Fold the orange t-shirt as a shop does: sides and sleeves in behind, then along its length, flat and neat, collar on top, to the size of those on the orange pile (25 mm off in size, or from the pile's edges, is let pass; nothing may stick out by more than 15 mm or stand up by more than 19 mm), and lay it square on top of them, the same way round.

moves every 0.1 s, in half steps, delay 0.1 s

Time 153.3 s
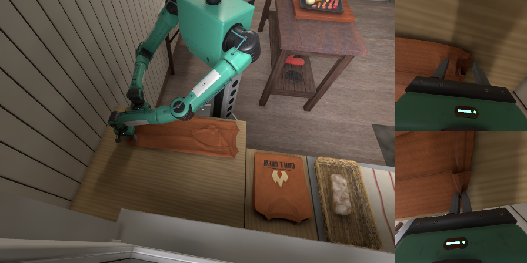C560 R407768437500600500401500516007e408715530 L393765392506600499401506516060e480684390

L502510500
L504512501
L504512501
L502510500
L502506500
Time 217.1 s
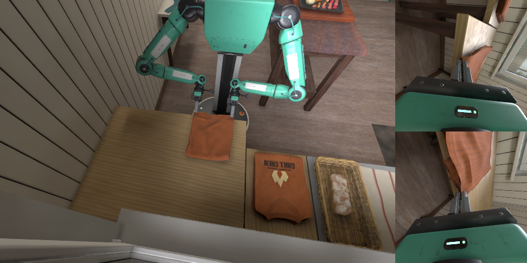C560 R494767443487550415492413450004e417702486 L553767434487550414492413451003e644717446

R501498504 L501498506
R502498509 L502498511
R503498515 L503498515
R503498517 L503498517
R502498519 L502498519
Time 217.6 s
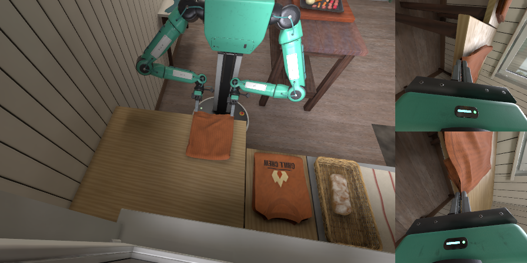C560 R494766446487550414492413451004e417702487 L553766437487550414492413451003e644718447

R504498519 L502500519
R504498519 L504500519
R505498517 L505498517
R503498515 L503498515
R502498513e501500496 L502498513
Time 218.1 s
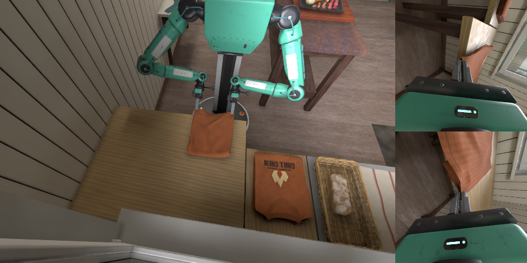C560 R495766450487550415492413450004e417704489 L554766441487550414492413451003e644720449

hold
hold
L502498502
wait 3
L500500502
hold
hold
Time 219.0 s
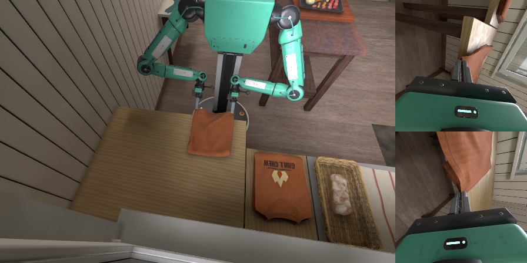C560 R495766451487550415492413450004e417704489 L554766442487550414492413451003e644720450

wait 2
R502488500502500500500 L502488502502500500500
R500476498504500499500 L500478500504500501500e502490488
R501468496506500499500 L501470496506500499500e501488484
R499466494508500500500 L499464494508500500500e503488484
R499460494509500498500 L500460492509500498500
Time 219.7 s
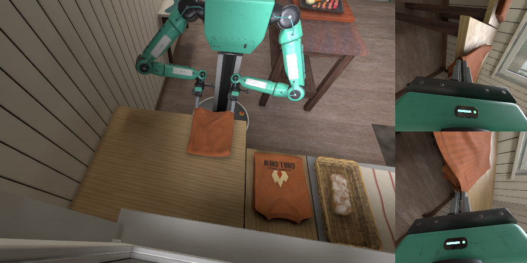C560 R495762450487553416492415448004e416702488 L554762442487553416492415448003e644718448

R500456490509500498500 L498456489509500498500
R500454488511500498500 L498452487511500498500
R499450485511500498500 L499450484511500498500
R497448483511500498500e484466480 L500450482513498498500
R498448479512500500500 L498448479513498498500
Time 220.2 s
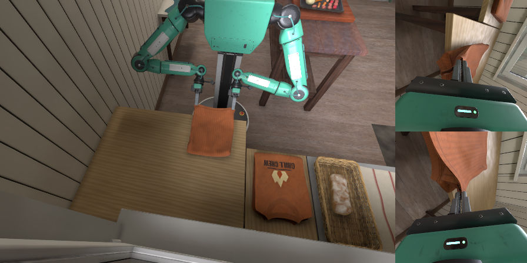C560 R494751447488561422490421440004e411695487 L553751438488561422490421440003e645715444

R498448477513500498500 L496448477513500498500e496478471
R496450477513500498500 L496452477511500498500
R497454475513500498500 L497452475510500500500
R497456475513500498500 L495454475513500498500
R497458475513500498500 L497460475513500498500
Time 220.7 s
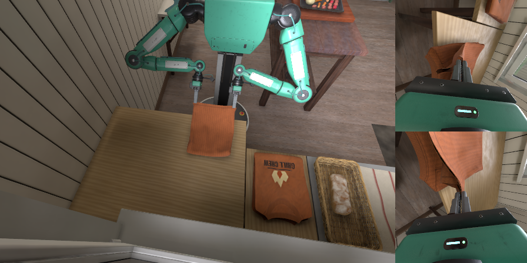C560 R493736439489571430489430430004e407684480 L552736431489571430489429430003e644709436

R497462475511500498500 L497462475511500498500
R498466477509500498500 L499466475508500500500
R498470479508500500500 L496470479508500500500
R498476481508500500500 L498474481506500499500
R499480484506500499500e497476485 L499480485506500499500
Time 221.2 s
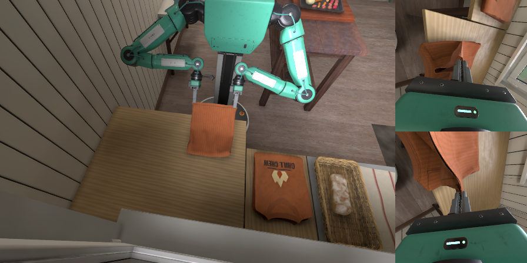C560 R492728433490577437488436424004e406678477 L551728424490577437488436424003e644706432

R500488492 L500488492
hold
hold
R502498502
hold
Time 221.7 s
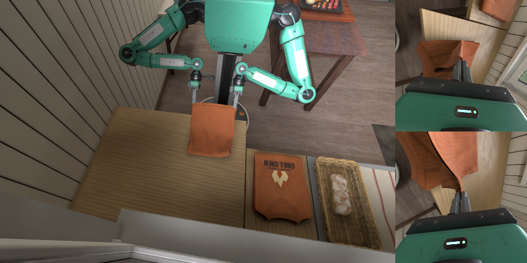C560 R492725431491579439488438422004e406675475 L551725422490579439488438422003e643705430

hold
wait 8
R502498500502500500500 L502498500
R499492494504500499500 L501492494502500498500
R498486487506500499500 L499486485506500499500
R498482481506500499500 L498482479508500500500
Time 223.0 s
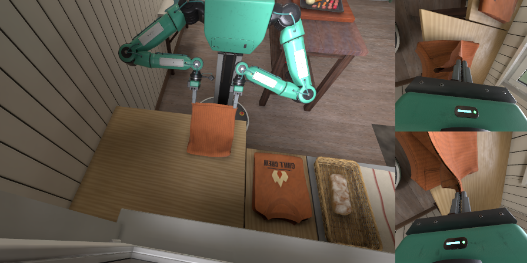C560 R492724430491580441488440421004e406675475 L551724421491580440487439421003e643704430

R498478477508500500500 L498478477508500500500
R497476473511500498500 L497476473508500500500
R498474471511500498500 L496476469511500498500
R496476467511500498500 L496476467513500498500
R495476462513500498500 L495474464513500498500
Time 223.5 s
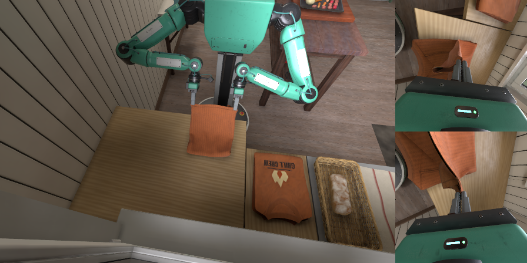C560 R491719422492585448487447416004e405669472 L549719413492585448487447416003e642701426

R494476458515500499500 L494474460513500498500e491474476
R494476458515500499500 L495476456515500499500e495456466
R495474456515500497500 L495476454515500499500e500440459
R495474454515500497500 L495476454515498497500e500432457
R495478452517500497500 L495478452517498497500e494448468
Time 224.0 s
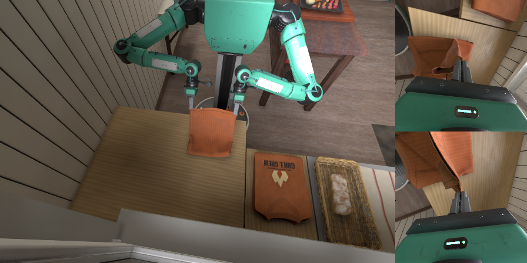C560 R489712410494591460486459410004e406662467 L547713401494591460486459410003e640691418

R494480450517500497500 L496480450516500499500e492468480
R494486450515500497500 L493486452516500499500
R495490452515500499500 L493490452515500499500
R495496456515500499500e520488471 L495496454515500499500
R494498458515500499500 L495498456515500499500
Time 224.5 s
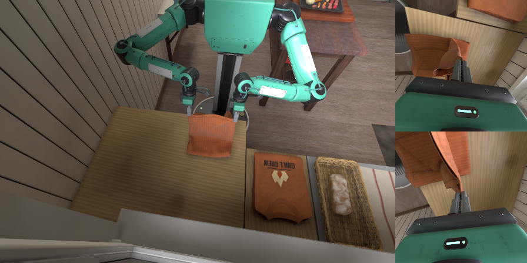C560 R487709396496597474485474405003e409658460 L545709387496597474485474405003e638682412

R494500460515500499500 L496500460513500496500
R495500462513500498500 L495498462513500498500
R496498467511500498500 L495498464513500498500
R498498469511500498500 L498498469511500498500
R497498473509500498500 L499500475508500500500
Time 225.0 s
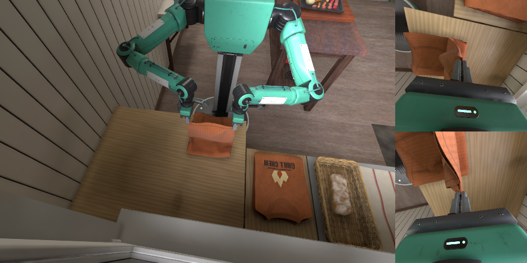C560 R485709385498599488485488402003e416657452 L544710376498599488485488402003e631678409

R498498479506500499500 L498500479506500499500
R498498489504500501500 L500498490
L500496498
hold
hold
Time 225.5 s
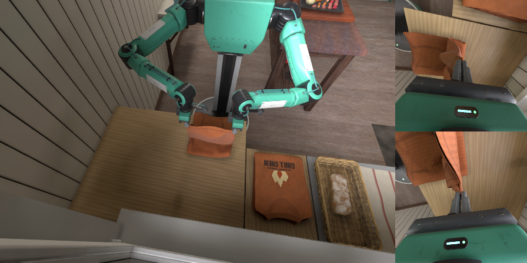C560 R484709381499600491485491402003e418657450 L543710373499600491485491402003e630678408

hold
hold
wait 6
R502488498502500500500 L500488498502500500500e497486493
R501476494 L501476494e496472487
R500466490502500498500 L500468490502500500500e497462485
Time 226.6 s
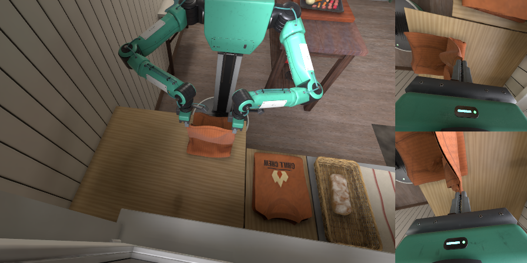C560 R484708381499600492485492402003e418656450 L543708372499600492485492402003e630677408

R498464487504500499500 L499464485502500500500e489460484
R497460483 L498460481504500499500e489456484
R496460477504500501500 L498460479504500499500e487452483
R497462473504500499500 L497462475504500501500e486460487
R498464471504500499500 L498464471504500501500
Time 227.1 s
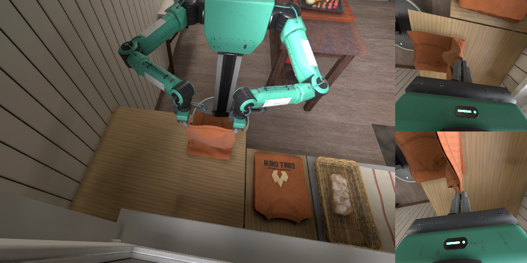C560 R483698376499600495485495401003e420652447 L542699367500600495484495401003e628665404

R496470471504500501500 L496468469504500499500
R496472469504500501500 L496472469
R496476467 L496478467502500500500
R498482469502500498500 L496482469502500500500
R497484473 L497484473502498500500
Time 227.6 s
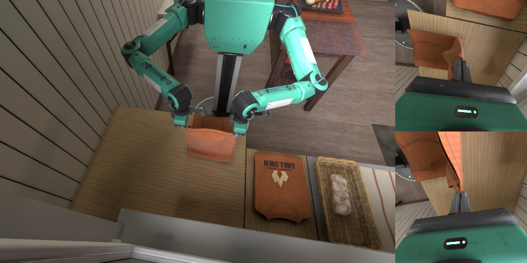C560 R482691366500600499485499401003e426648442 L541692357500600499484499401003e623659401

R496488479502500500500 L498488479502500500500
R498492487 L500492488
hold
hold
hold
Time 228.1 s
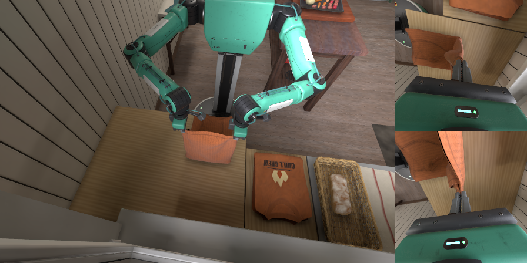C560 R481690362500600500484500401003e429646439 L540690353500600500484500401003e619656401

hold
hold
hold
hold
hold
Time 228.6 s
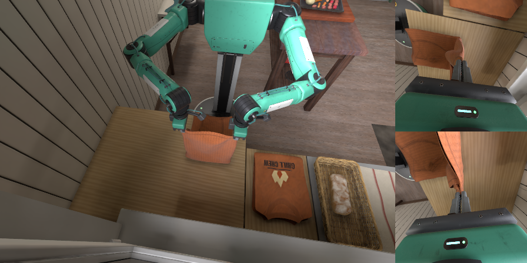C560 R481690362500600500484500401003e429646439 L540690353500600500484500401003e619656401

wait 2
R502508509498500500500 L502508509498500500500
R503520515496500501500 L501520515
R502526519496500501500e490510508 L502526519496500501500
R502528521496500501500 L504530521494500501500
R505532525494500501500 L505534527494500501500
